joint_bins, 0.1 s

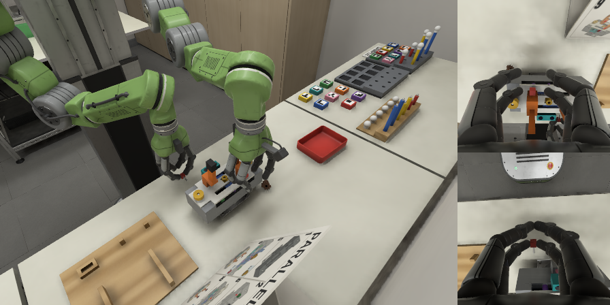R joints -33 -14 34 91 123 144 68, 375 -7 47, 0 0 -100, 3 100 0, 0, tips 18 -5 146, 18 8 146, -18 11 147, -18 -14 147. L joints -13 9 54 41 134 128 -123, 575 84 110, 4 -1 -100, 0 -100 1, 38, tips 18 27 146, 18 -27 147, -18 -27 146, -18 27 146. Torso joints 746. Base. Camera 857 -203 582, -56 45 -69, 66 75 -6

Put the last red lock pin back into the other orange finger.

130 132 144 113 114 144 112 1 128 128 128 128 128 128 128 128 128 128 128 128 132 132 127 127 129 130 134 78 128 128 128 128 128 128 128 128 128 128 128 128 128 128 128 128
